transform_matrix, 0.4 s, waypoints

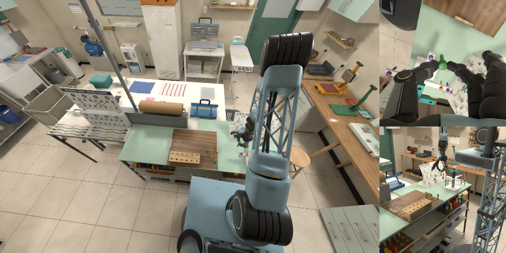R 572 -101 1184, 2 2 -100, 92 38 3, 15, tips 0 -21 175, 30 95 177, 0 18 177, -30 96 176. Base. Camera 12 215 2087, 58 10 -81, 16 -99 0
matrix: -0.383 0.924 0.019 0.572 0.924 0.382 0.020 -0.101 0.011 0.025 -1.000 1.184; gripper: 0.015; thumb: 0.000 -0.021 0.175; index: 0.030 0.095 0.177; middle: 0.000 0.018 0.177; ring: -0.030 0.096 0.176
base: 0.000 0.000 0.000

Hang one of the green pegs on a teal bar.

matrix: -0.046 0.999 0.019 0.548 0.999 0.046 0.004 -0.253 0.003 0.019 -1.000 1.223; gripper: 0.000; thumb: 0.000 -0.012 0.172; middle: 0.000 0.004 0.171
